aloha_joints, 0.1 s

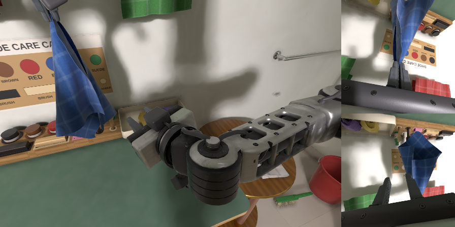R joints 81 33 -94 141 3 -83 76, 418 1 1040, 88 42 -23, -46 86 -19, 34. L joints 149 26 -117 98 94 -79 -98, 507 140 1232, 71 22 -67, -30 95 0, 2. Torso joints 377. Base. Head -10 37. Camera 126 -15 1265, 79 -14 -60, -17 -99 0
[2.596, 0.446, -2.043, 1.715, 1.636, -1.385, -1.716, 0.02, 1.418, 0.570, -1.632, 2.460, 0.044, -1.453, 1.332, 0.31, 0.377, 0.000, 0.000, 0.000, -0.173, 0.645]

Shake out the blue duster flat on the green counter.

[2.599, 0.443, -2.046, 1.714, 1.637, -1.393, -1.706, 0.03, 1.328, 0.396, -1.687, 2.373, -0.163, -1.587, 1.444, 0.31, 0.377, 0.000, 0.000, 0.000, -0.173, 0.643]
